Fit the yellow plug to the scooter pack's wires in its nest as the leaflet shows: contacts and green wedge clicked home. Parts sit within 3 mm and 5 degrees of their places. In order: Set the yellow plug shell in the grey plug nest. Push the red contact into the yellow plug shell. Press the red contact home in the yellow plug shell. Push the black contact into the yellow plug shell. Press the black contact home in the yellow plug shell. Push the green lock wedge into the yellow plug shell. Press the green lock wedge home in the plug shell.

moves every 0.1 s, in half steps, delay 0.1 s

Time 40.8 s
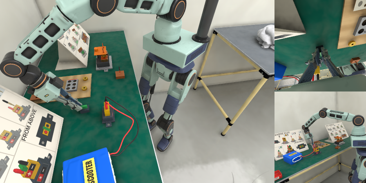C545 R433634358545589511476500597009e473532382

R528432486498502502500
R554432474499504504500
R566430465501506504500
R566440467501506504500
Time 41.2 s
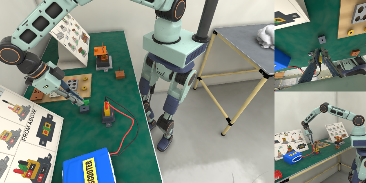C545 R443619352542590509479500598009e483516382

R562466476500504502500
R555492488500504502500
R538510496
R522514499
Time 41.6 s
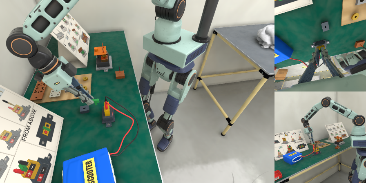C545 R454615349540591509482499598009e491508381

R508510500
hold
hold
hold
hold
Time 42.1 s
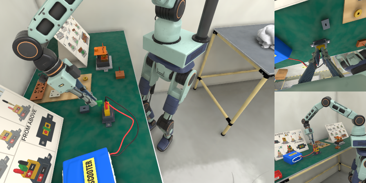C545 R456617349540591508482499598009e492507381

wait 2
R502500500502500500500
R506500501504500501500
R510500500504500501500
R512500499504500501500
R510500500506500501500
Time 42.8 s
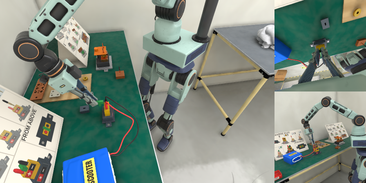C545 R457617349540591510482497598009e493507380

R510500498507500503500
R510502500
R509502502
R509500502
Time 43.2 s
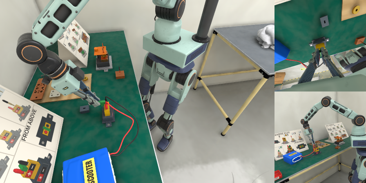C545 R459617349539591514482493598009e495507379

R509500502
R511502502
R509500502
R509500502
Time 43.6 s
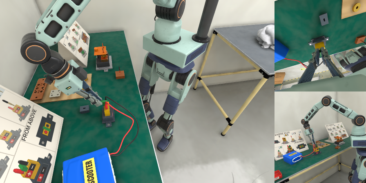C545 R461617349539591514482493598009e496505379

R509500502
R508504500
R504508499
R500510500
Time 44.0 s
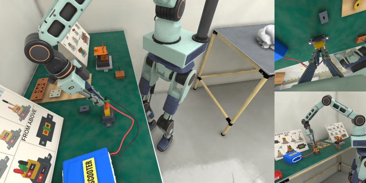C545 R463618349539591514482493598009e497505379

R498510500
R498512500
R500512500
R500512500
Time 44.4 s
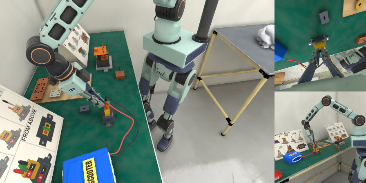C545 R463620349539591514482493598009e497506379

R500512502
R500512502
R500510500
R500514500
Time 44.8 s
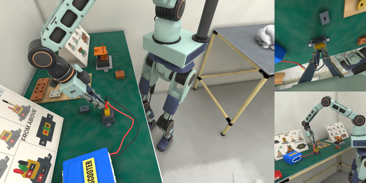C545 R463622350539591514482493598009e496507378

R500518500
R502518498
hold
R506512499
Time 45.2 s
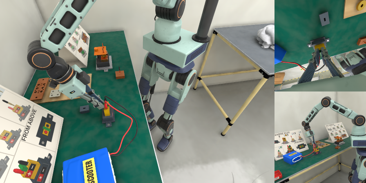C545 R462623350539591514481493598009e495508378

R506508499
R506506499
hold
hold
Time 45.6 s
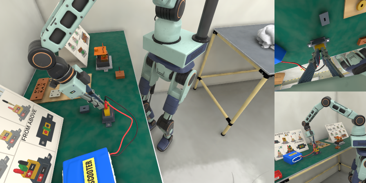C545 R462623350539591514482493598009e496507378

R503502497502500500511
R503498497
R502498500500500500500
R500496500
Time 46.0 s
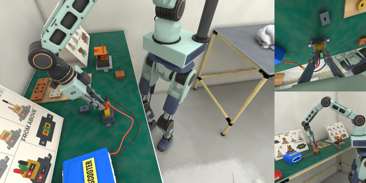C545 R463623350539591515481492598020e496508378

R485494497
R468486493
R449470491
R438452489
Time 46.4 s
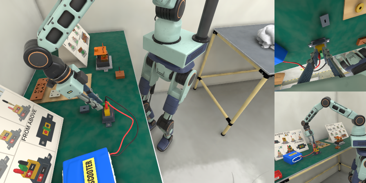C545 R459621349539591514482493598020e494509378

R440436489
R451430490
R462434494
R472442496
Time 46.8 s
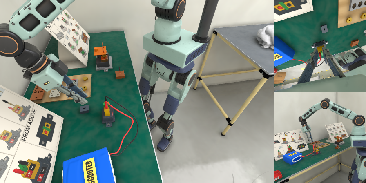C545 R446606347539591514481493598020e488511381

R481456496
R489472496
hold
R498498500
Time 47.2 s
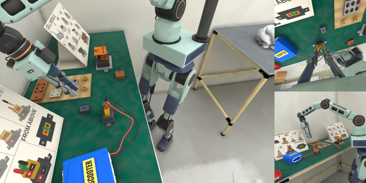C545 R442597346539591514482493598020e487512382

hold
hold
R513514503498500500500
R528530506496502499500e522482497
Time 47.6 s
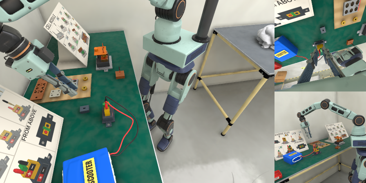C545 R442598346539591514482493598020e487512382

R543542511496502499500
R550552514494502499500
R550554514494500499500
R548552512496500499500
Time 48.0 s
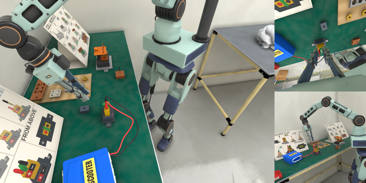C545 R453610349540591509483498598020e493506382

R541548509496502499500
R532542507
R522536505
R515532503
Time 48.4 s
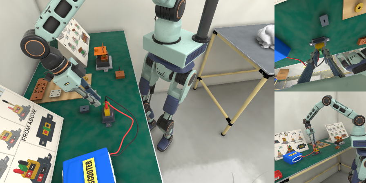C545 R460619350540591507484500599020e495505381

R511524502
R506514501
R504506501
hold
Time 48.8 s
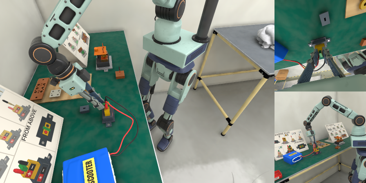C545 R462623351541591507484499599020e495505381

R500500500
hold
hold
R500500500498500500480
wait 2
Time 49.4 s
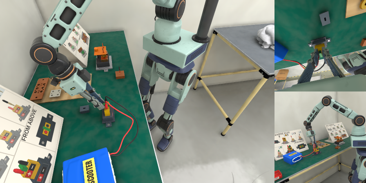C545 R462623351540591506484500599013e495505381

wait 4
R500502500
hold
hold
R500502500500500500511
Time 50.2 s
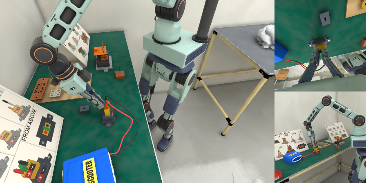C545 R462623351540591506484500599009e495505381

hold
hold
hold
hold
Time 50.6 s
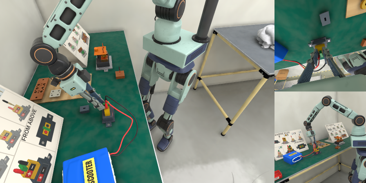C545 R462623351540591506484500599020e494505381

hold
R487488499
R474474495
R459456493
R451442490
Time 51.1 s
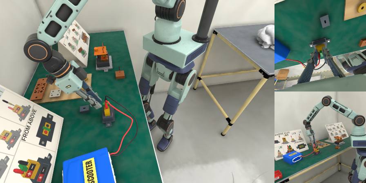C545 R458619350540591506484500599020e494505381

R446436489
R446436489
R453444492
R462454494
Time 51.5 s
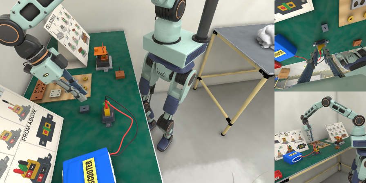C545 R446604348540591506484500599020e489507384

R472466496
R481476496
R491490498
hold
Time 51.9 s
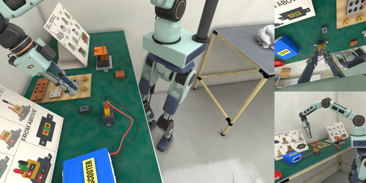C545 R441598347540591506484500599020e486509384

R500500500
hold
hold
hold
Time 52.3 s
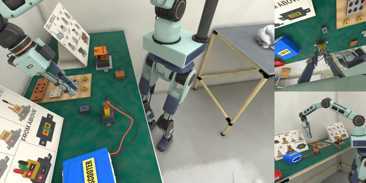C545 R441598347540591506484500599020e486509384

hold
hold
hold
hold
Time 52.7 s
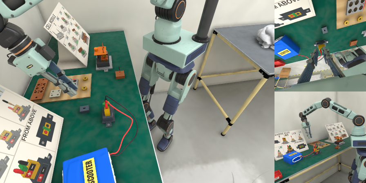C545 R441598347540591506484500599020e486509384

done
